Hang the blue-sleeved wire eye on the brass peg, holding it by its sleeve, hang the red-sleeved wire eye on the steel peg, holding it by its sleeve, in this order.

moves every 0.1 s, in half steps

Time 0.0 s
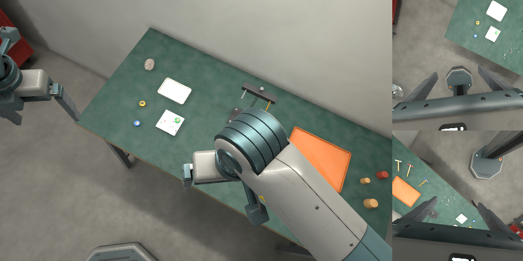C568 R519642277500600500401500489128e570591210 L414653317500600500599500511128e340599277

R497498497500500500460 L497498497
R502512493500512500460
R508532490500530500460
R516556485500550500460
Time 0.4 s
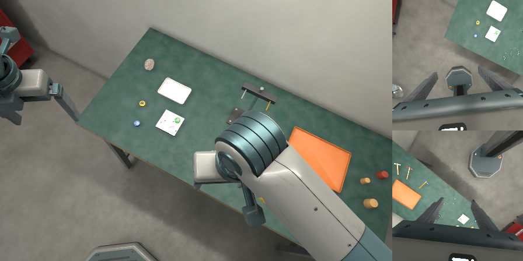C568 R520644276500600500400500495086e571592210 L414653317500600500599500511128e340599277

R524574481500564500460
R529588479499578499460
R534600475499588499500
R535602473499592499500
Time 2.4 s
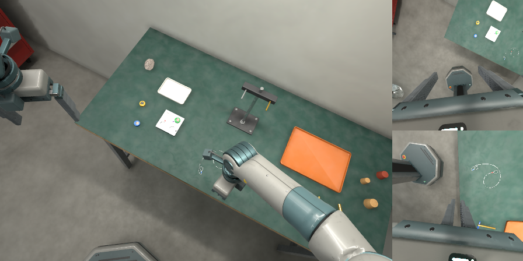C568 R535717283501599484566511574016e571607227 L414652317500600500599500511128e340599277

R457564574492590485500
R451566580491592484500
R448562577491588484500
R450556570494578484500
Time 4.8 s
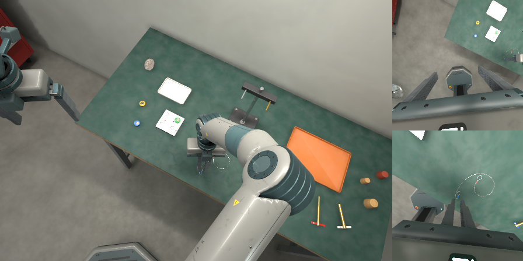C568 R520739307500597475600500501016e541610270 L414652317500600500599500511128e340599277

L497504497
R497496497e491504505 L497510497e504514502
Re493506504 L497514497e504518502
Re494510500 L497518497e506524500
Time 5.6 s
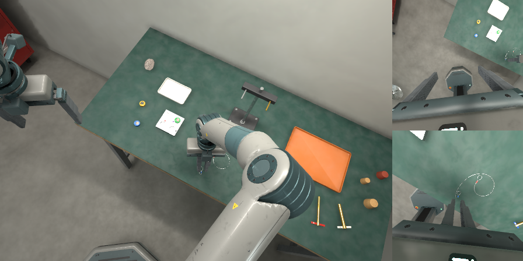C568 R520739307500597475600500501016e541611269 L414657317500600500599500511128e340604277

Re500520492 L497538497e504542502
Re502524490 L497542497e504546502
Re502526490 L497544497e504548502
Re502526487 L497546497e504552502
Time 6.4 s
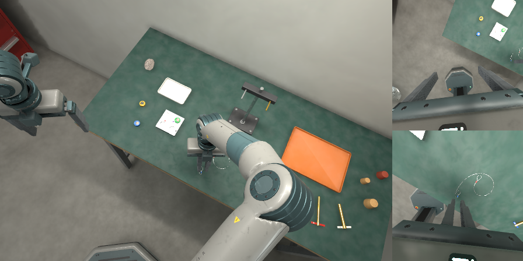C568 R520739307500597475600500501016e543616263 L414672317500600500599500511128e340618277

Re499530487 L500560497e504562504
Re499532487 L497560497e503562503
Re501534486 L497562497e503564503
Re499534487 L497560497e503564503
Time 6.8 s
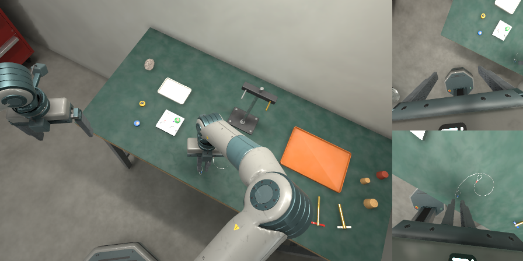C568 R520739307500597475600500501016e543620260 L414681317500600500599500511128e340627277

Re499534487 L497558497e504562502
Re499534487 L497556497e504560502
Re498536489 L497554497e504560502
Re498536489 L497554497e504560502
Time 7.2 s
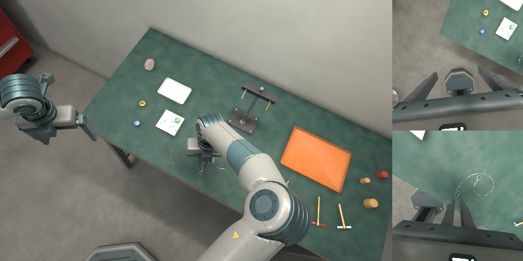C568 R520738307500597475600500501016e544625257 L414691317500600500599500511128e340636277

Re498536489 L499552496e504560502
Re496536490 L499554496e506558500
Re495536488 L499554499e504560502
Re495538488 L499556499e504562502
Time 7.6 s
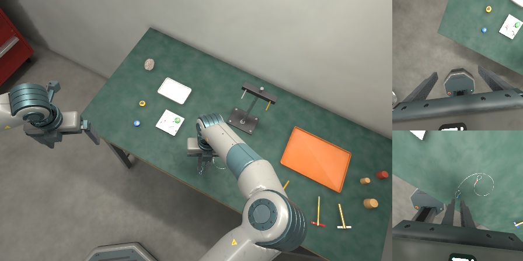C568 R520738307500597475600500501016e544629254 L414700317500600500599500511128e340645277

Re495538488 L499558499e504562502
Re495540488 L497556497e504562502
Re493540490 L497554497e504562502
R497498497e493540490 L497552497e504560502
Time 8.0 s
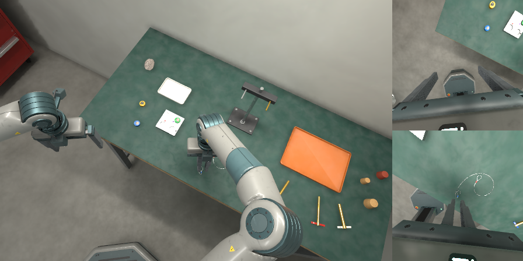C568 R520738307500597475600500501016e544635251 L414709317500600500599500511128e340654277

Re492540491 L497550497e504558502
Re492540491 L499548499e506556500
Re490538492 L500546497e506554500
R499498499e492536494 L500542497e506550500
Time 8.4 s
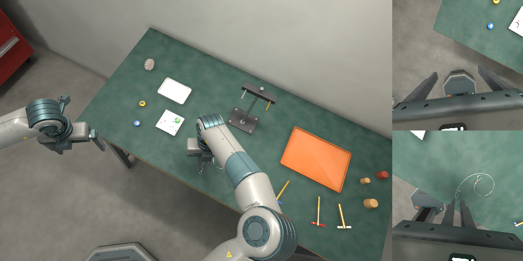C568 R520739307500597475600500501016e543640248 L414716317500600500599500511128e340663277

Re492532497 L497538497e504546502
Re493530498 L497536497e504542502
Re494526500 L497532497e503538503
Re494524503 L499528499e504534502
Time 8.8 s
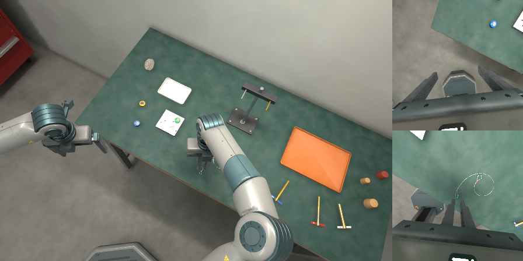C568 R520739307500597475600500501016e543644246 L414722317500600500599500511128e340669277

Re494520503 L499524499e504528502
L499520499e504524502
L497516497e504520502
L497512497
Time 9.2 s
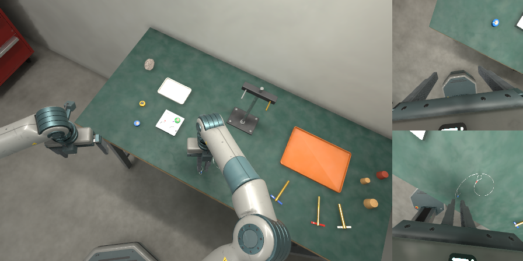C568 R520739307500597475600500501016e542647246 L414726317500600500599500511128e340673277

R499500496
hold
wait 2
R499498499
hold
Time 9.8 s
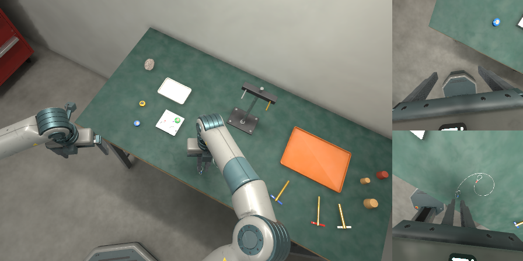C568 R520739307500597475600500501016e542647245 L414727317500600500599500511128e340673277

hold
E501493
E503472
E506446
E508429
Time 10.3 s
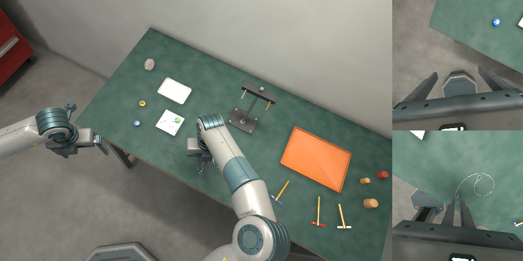C568 R520739307500597475600500501016e542647245 L414727317500600500599500511128e340673277

E508434
hold
hold
hold
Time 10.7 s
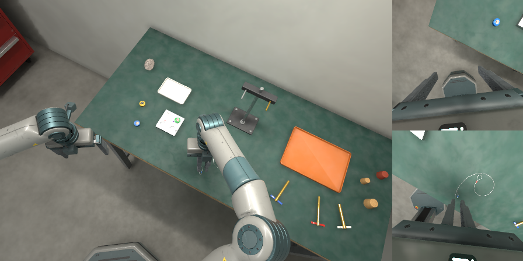C568 R520739307500597475600500501016e542647245 L414727317500600500599500511128e340673277

hold
hold
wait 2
R499514493500504503500
R500532487500508506500
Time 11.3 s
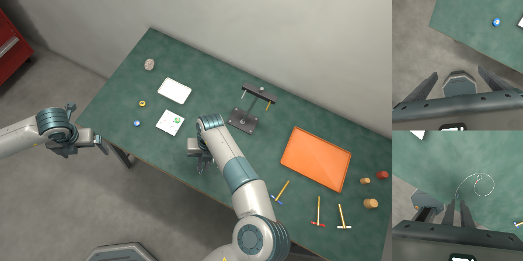C568 R520739307500597475600500500016e542647245 L414727317500600500599500511128e340673277

R500544484499510508500
R498546486499510508500
R497540487501508507500
R495536488500506506500
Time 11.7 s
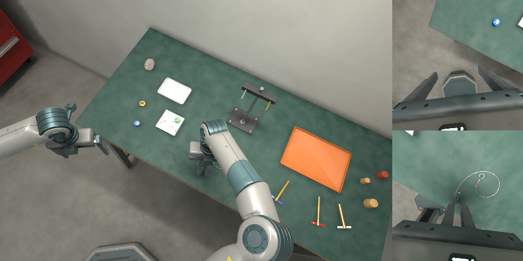C568 R520746305494596474600505495016e546651245 L414727317500600500599500511128e340673277

R497530490
R496524493
R499516496
hold
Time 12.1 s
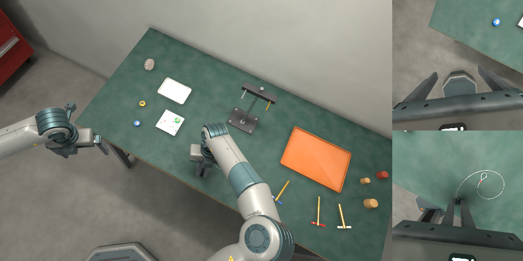C568 R520750304493596474600506494016e547653245 L414727317500600500599500511128e340673277

hold
hold
R500506497
R503502497
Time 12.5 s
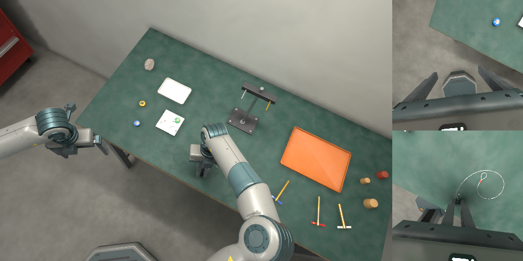C568 R520750304493596474600506494016e547653245 L414727317500600500599500511128e340674277

R510500497
R519500497
R526500497
R529502497
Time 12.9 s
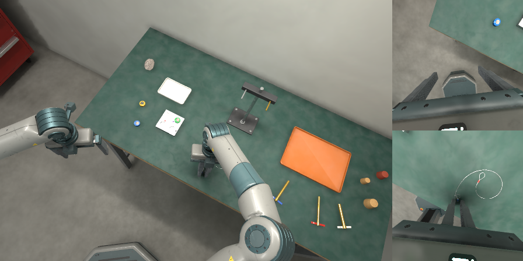C568 R521749304492596474600506494016e548653245 L414728317500600500599500511128e340674277

R529502497
R524502498500500497500
R519502497501500492500
R512504498501500486500
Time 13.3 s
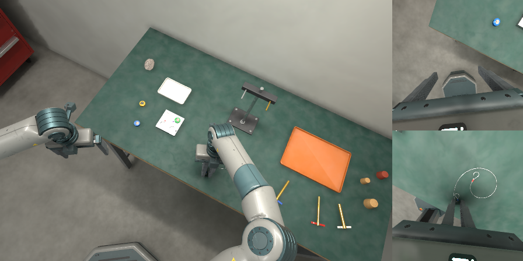C568 R524749304492596474600507494016e549654244 L414727317500600500599500511128e340673277

R506504498501500486500
R503502497
hold
hold
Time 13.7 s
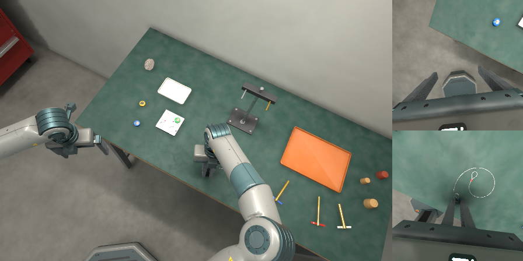C568 R525750304498597475600501494016e547652244 L414727317500600500599500511128e340674277

R503502497
hold
R502502496499500498484 L499498498
hold
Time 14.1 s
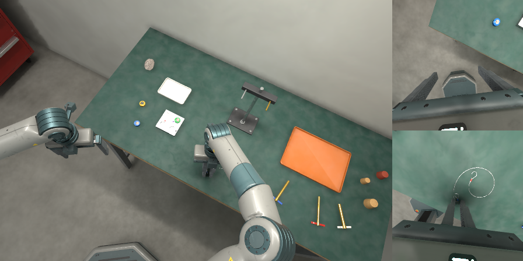C568 R526750304498597475600500494008e547652244 L414727317500600500599500511128e340674277

hold
hold
hold
hold
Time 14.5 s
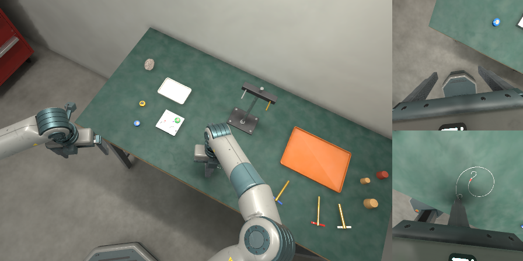C568 R526749304498597474600500493000e547652244 L414727317500600500599500511128e341674277

R499492498
R499482498
R499474498
R497470497
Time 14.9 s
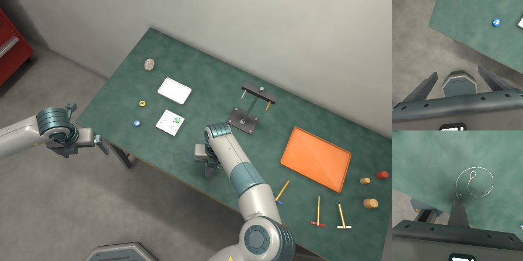C568 R526748304498597474600500493000e547651244 L414728317500600500599500511128e340674277

hold
R497486497
R499494498
hold
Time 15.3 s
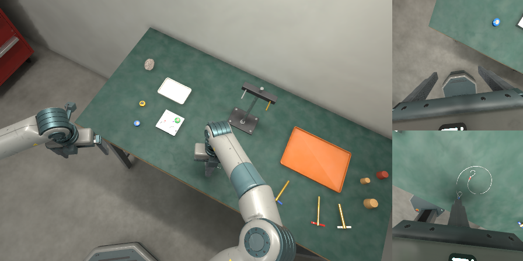C568 R526746304498597474600500494000e546650243 L414727317500600500599500511128e340673277

hold
hold
R497498497500500500522
hold
hold
